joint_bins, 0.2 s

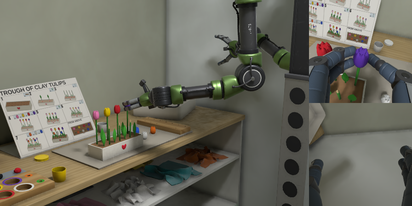R joints 4 -12 130 0 -75 0, 572 -253 372, 99 -7 -12, 12 0 99, 126, tips 0 -75 146, 12 74 147, -12 74 147. L joints 48 -13 96 78 -71 12, 497 432 190, 89 29 -35, 32 -95 4, 17, tips 0 19 145, 12 -15 146, -12 -16 146. Torso joints 776. Base. Camera -872 1472 611, 73 -64 -23, -66 -75 0

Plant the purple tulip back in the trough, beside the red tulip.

128 128 128 128 128 128 255 128 128 128 128 128 128 128 128 128 128 128 126 129 128 126 6 128 127 128 128 128 129 128 127 129 128 128 128 128
